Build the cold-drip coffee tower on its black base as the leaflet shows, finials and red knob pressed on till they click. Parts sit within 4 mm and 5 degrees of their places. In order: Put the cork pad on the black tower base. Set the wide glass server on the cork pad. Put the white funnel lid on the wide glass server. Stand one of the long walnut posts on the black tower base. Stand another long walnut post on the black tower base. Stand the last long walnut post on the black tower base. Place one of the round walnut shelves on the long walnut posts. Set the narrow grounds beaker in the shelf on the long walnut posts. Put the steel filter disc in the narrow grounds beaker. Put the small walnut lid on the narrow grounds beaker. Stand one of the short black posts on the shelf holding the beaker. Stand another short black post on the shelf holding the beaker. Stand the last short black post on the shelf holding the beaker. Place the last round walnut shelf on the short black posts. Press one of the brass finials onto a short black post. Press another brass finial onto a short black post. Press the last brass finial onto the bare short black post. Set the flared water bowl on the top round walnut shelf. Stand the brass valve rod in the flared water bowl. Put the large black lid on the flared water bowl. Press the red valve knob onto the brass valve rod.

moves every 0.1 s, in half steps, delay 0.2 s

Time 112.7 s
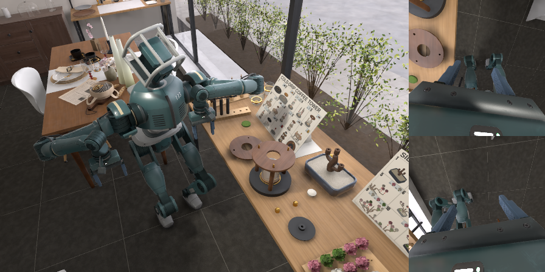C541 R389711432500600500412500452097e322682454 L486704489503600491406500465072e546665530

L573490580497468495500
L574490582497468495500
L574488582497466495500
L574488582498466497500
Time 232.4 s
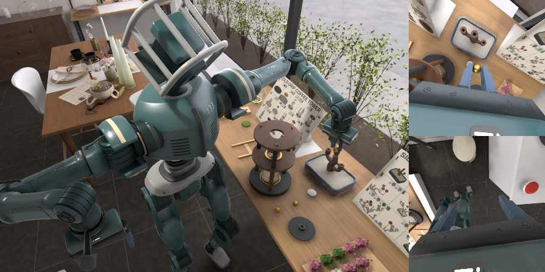C541 R431657326500600500414500450097e364628346 L618694446518597515564500423020e580627507

B492498525
B487497541
B483497554
B480496563
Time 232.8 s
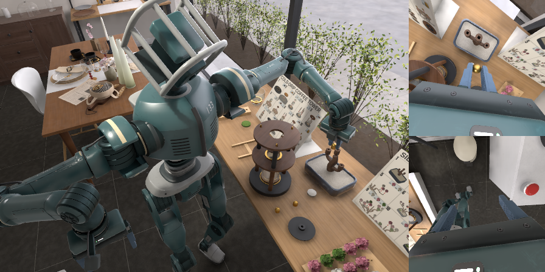C541 R434657326500600500415500447097e365628344 L616694452518597516567500426020e576627512

B479495566
B480495563
B483496554
B487497542
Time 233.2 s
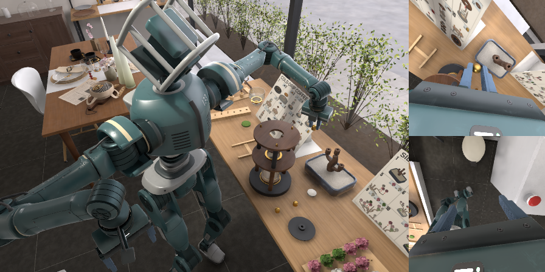C541 R448657328500600500426500432097e377628333 L605694485514597519579500439020e554627536

B492498526
B497500512
B498503512
B496506526
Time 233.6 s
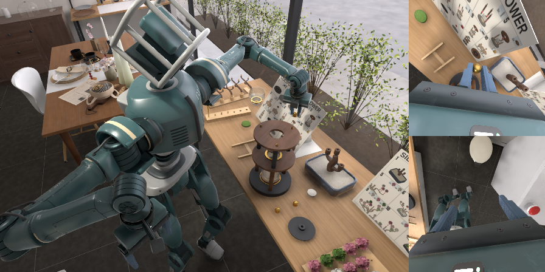C541 R457657330500600500436500423097e387628326 L592694506512597520586500450020e535627551

B492509544
B490512557
B488513564
B488513565
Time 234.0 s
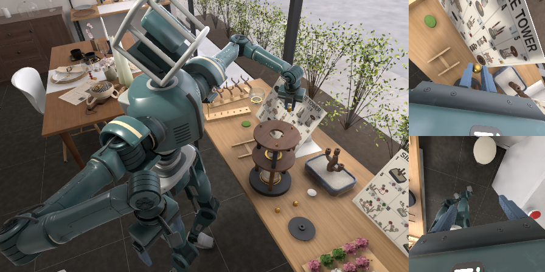C541 R466657333500600500442500419097e396628324 L587694519510597522590500456020e527627560

B489512561
B491511552
B493508538
B496504520
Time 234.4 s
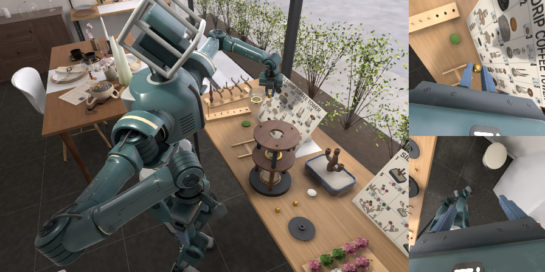C541 R485657346500600500459500409097e419628323 L568694552506597523597500475020e502627580

B499502510
B501505516
B501510532
L500502504500500500500 B501515549
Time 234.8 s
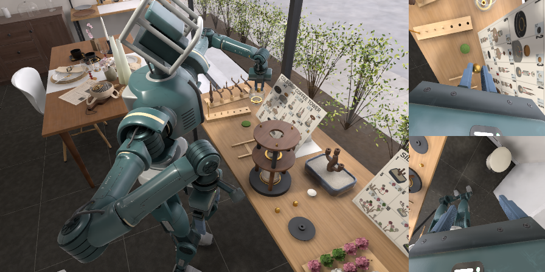C541 R492657352500600500466500406097e428628324 L559694564504597523598500482020e491627586

B501518560
B500520565
B500520565
B500518560
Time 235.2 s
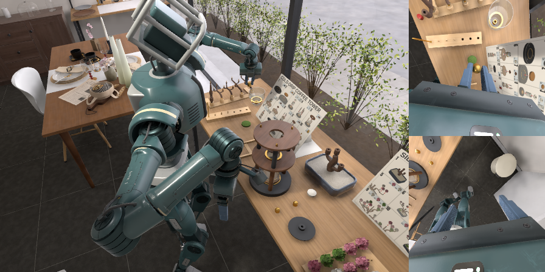C541 R508657364500600500479500402097e447628328 L546694583501597524600500495020e475627596

B500515549
B500510534
B501505517
hold
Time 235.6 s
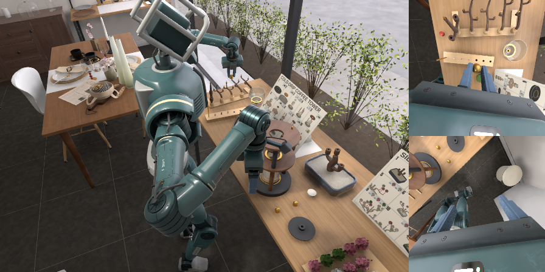C541 R525657385500600500497500400097e472628338 L523694606497597524599500513020e451627606

hold
hold
hold
hold
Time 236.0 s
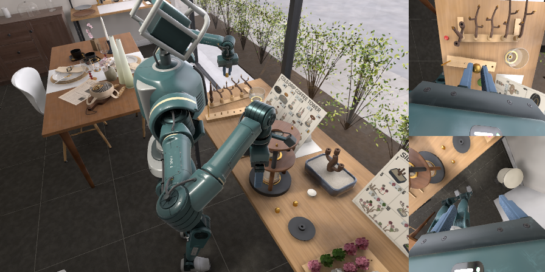C541 R528657388500600500500500400097e476628339 L519694609496597524599500516020e447627608

hold
L500500500
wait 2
L505498485500504500500
L515494466500508500500
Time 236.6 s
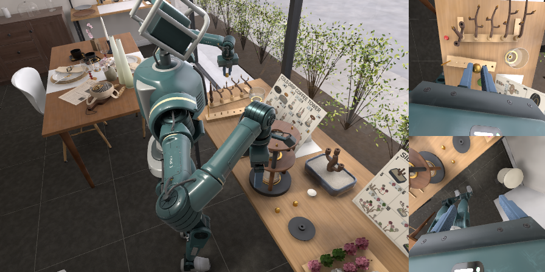C541 R528657388500600500500500400097e476628339 L519694609496597524599500516020e447627608

L528490440500516500500
L537488416500522500500
L540486405500526500500
L542486400500528500500
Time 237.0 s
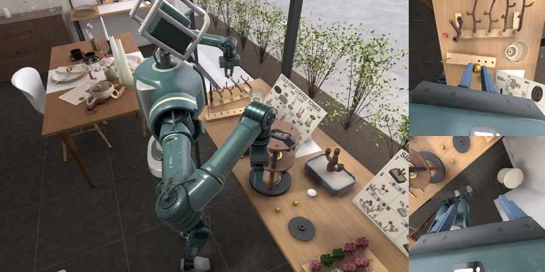C541 R528657388500600500500500400097e476628339 L522693602498597524600500510020e451629608

L545486398500528500500
L545486398498528501500
L545484398498526501500e591526478
L544484396500526500500e596520470
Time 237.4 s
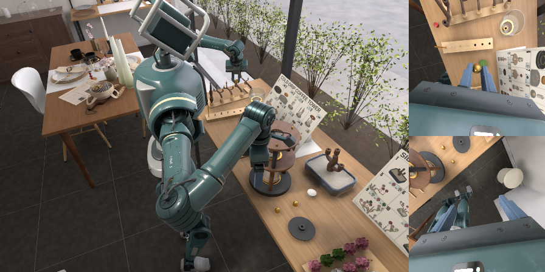C541 R528657388500600500500500400097e476628340 L532690581503597524599500489020e466636607

L544486396499528498500
L544486399497528499500
L545484398498528501500e592494452
L544486396500528500500e590468448
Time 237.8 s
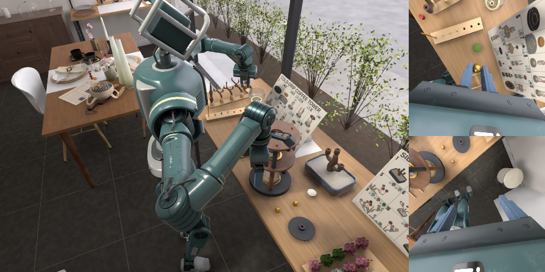C541 R528657388500600500500500400097e476628339 L541686558507597523595500469020e486641601

L544484396500528500500e586456441
L543484397499528498500e578470435
L543484397497528499500e570480430
L544486396497528499500e566468426
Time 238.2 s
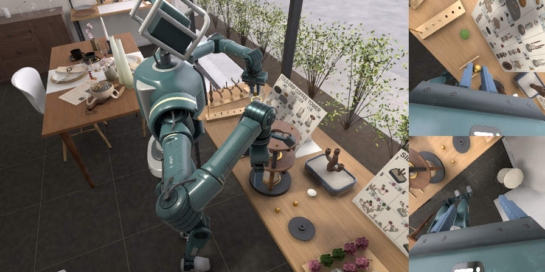C541 R528657388500600500500500400097e476628339 L551683536512597521586501450020e506636590

L544484399500526500500e560468420
L544482396500526500500
L544484396497528499500
L543486397499526498500
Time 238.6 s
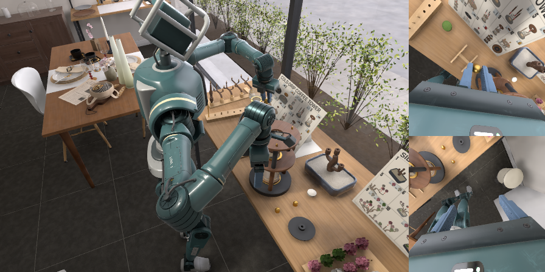C541 R528657388500600500500500400097e476628340 L561679514516597518574501433020e521630573

L543488397499520498500
L543492397499514498500
L543496402499508498500
L540500408
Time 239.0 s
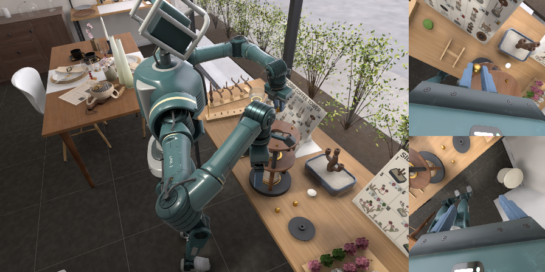C541 R528657388500600500500500400097e476628339 L570676491519597515561501421020e531628553

L529500433
L518500460
L511500482
L504500495498500501500
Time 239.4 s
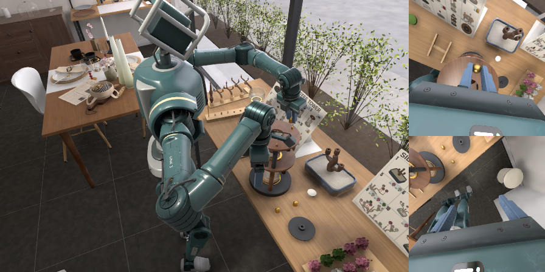C541 R528657388500600500500500400097e476628339 L578676472520597514558500418020e534627532

hold
L500500500500500500500
hold
hold
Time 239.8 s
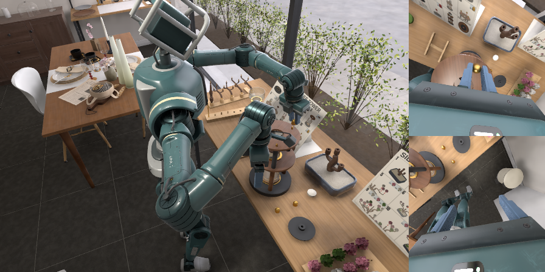C541 R528657388500600500500500400097e476628339 L580676470519597514558500418020e534627529

L500502500
L500506500
L501510502
L501512502
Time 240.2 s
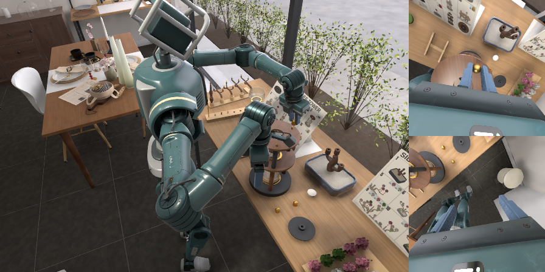C541 R528657388500600500500500400097e476628339 L580676469520597514558500418020e534627529

L499512503
L498512501
L500510500
L500510500
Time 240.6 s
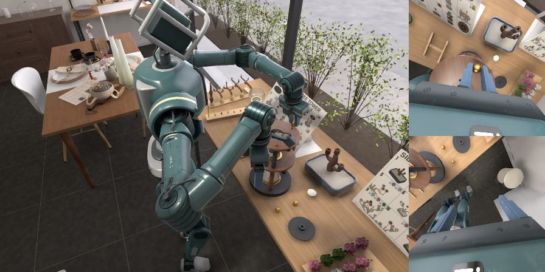C541 R528657388500600500500500400097e476628339 L580678470520597514558500418020e534629530

L500510500
L500512500
L500516500
L500500500
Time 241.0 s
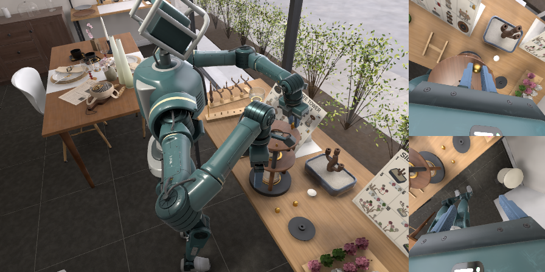C541 R528657388500600500500500400097e476628339 L580680470520597514558500418020e534629530

hold
hold
hold
hold
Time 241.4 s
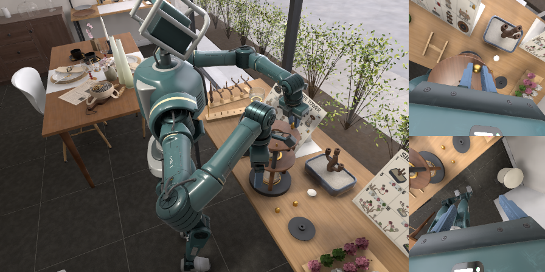C541 R528657388500600500500500400097e476628339 L580680470520597514558500418020e534629530

hold
L500496500
L500490500
L500484500
L500482500
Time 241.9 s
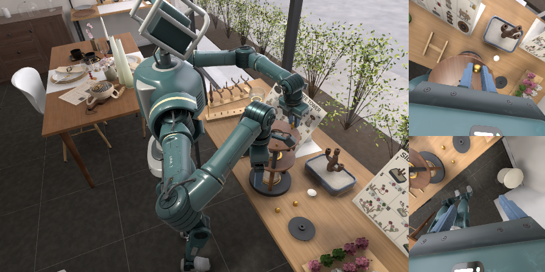C541 R528657388500600500500500400097e476628339 L580679470520597514558500418020e534629530

L500486500
L500490500
L500494500
hold
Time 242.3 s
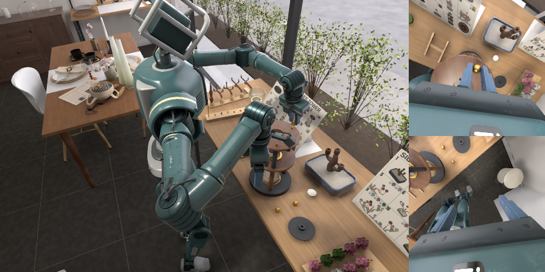C541 R528657388500600500500500400097e476628339 L580676470520597514558500418020e534628530

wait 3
L499502498
L500506500
L500510500
L498512501
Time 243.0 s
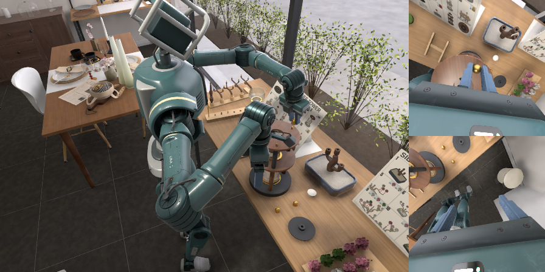C541 R528657388500600500500500400097e476628339 L580676470520597514558500418020e534627530

L498512501
L500512500
L500510500
L500510500
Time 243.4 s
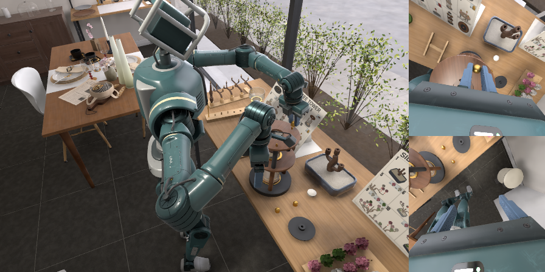C541 R528657388500600500500500400097e476628339 L580678470520597514558500418020e534628530

L500510500
L500512500
L500512500
L500510500
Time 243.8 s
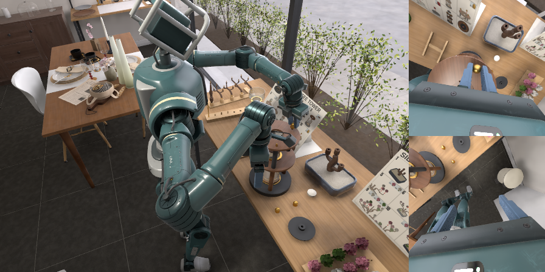C541 R528657388500600500500500400097e476628339 L580681470520597514558500418020e534630530

L500510500
L500514500
L500514500
hold
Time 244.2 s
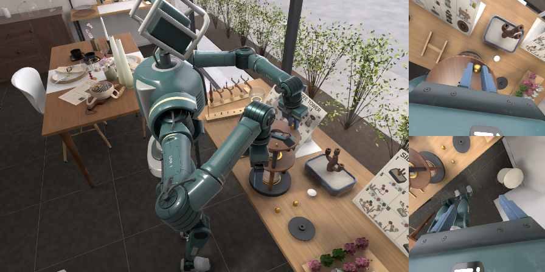C541 R528657388500600500500500400097e476628339 L580682470520597514558500418020e534631530

hold
L500500500
hold
hold
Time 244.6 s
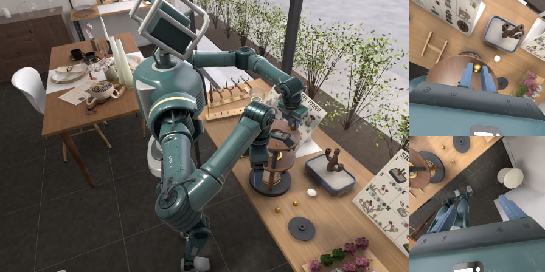C541 R528657388500600500500500400097e476628339 L579683470520597514558500418020e534631530

hold
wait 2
L501500502500500500516
hold
L500500500
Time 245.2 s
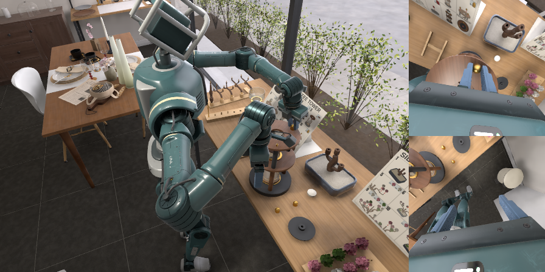C541 R528657388500600500500500400097e476628339 L579683470520597514558500418020e534631530

hold
hold
hold
R505514504500496500460 L500492500
R511532512500492500460 L500480500
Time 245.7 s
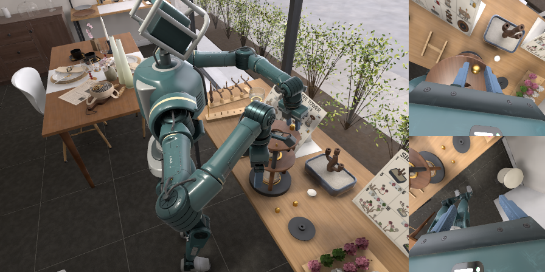C541 R528657388500600500500500400097e476628339 L580683470520597514558500418036e534631530

R523556519500486500460 L499460503
R529576527500480500460 L495444507
R535588533500476500461 L483442526499500503500
R536594535502476499500 L469454547
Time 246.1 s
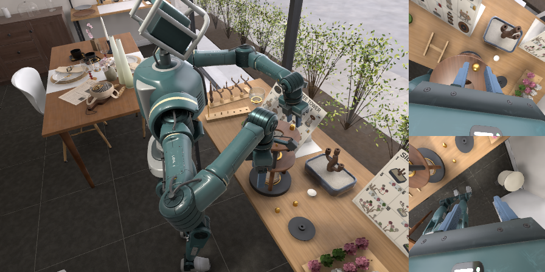C541 R531666391500600500507500400071e478628340 L579677470520597514558500418036e534629530

R539594535502476499500 L454470568498500504500
R539594535499476498500 L444482580496500505500e486488596
R539594535499476498500 L440488585497500506500e474480604
R538596534501474497500 L438492586497500506500e468486601
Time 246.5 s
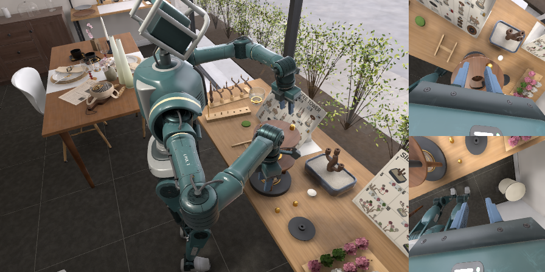C541 R539687398499600500526500403036e488630341 L571668481518598512558500418036e533624542

R539596533502474499500 L437492587497500506500
R540596534500476500500e564530531 L437490587497500506500
R539596535499476498500e561532534 L439492588497498506500
R538594534501476497500e557534539 L439492588499498505500
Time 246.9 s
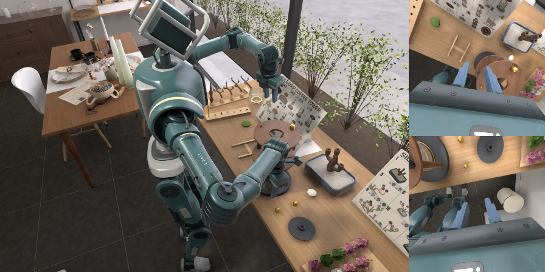C541 R547708406499600500544500410036e501635346 L558665500515598509557499418036e526622564

R538596534502476499500 L437490587500500507500
R540596534501474497500 L437490587498500508500
R539592533499476498500 L439492588497500506500
R536584530499478498500 L438492589497500506500
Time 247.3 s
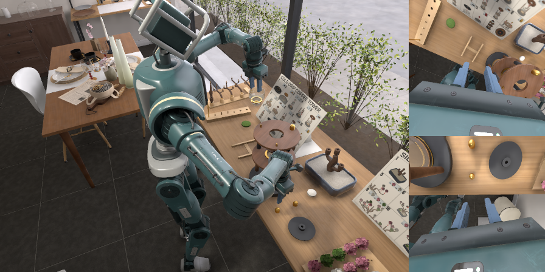C541 R555729413499600500559500419036e514643355 L545663519511599507558500418036e514622583

R526562522502484499500 L437490587497500506500
R517538513502490499500 L438490586497500506500
R508518507 L438490586499500505500
L437490587499500505500
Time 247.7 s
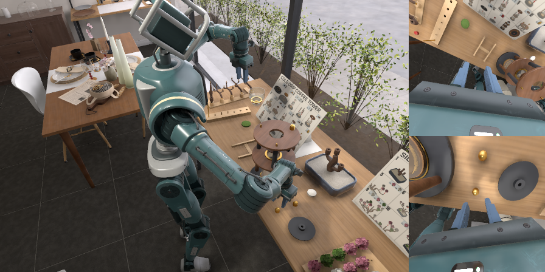C541 R561745419499600500570500429036e522653365 L531661538507600504558499419036e494624598

L437492587498500508500
L440490585498500508500
L443490581499500505500
L448492574499500505500
